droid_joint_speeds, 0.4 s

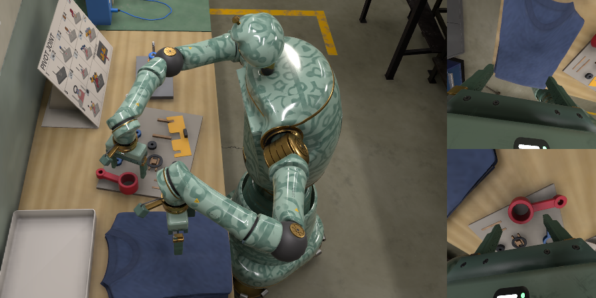R joints 111 -15 -92 51 -120 111 -32, 554 113 895, 0 -2 -100, 87 -48 1, 87. L joints 151 76 -112 108 160 -139 86, 438 416 1024, 0 0 -100, 0 -100 0, 110. Torso joints 193. Base. Camera 500 1082 2164, -15 -62 -77, -99 15 7

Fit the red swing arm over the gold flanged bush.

[-0.05, -0.09, -0.02, -0.13, -0.01, -0.05, -0.03, 0.21, 0.00, 0.00, 0.00, 0.00, 0.00, 0.00, 0.00, 0.00, 0.000, 0.000, 0.000, 0.000]
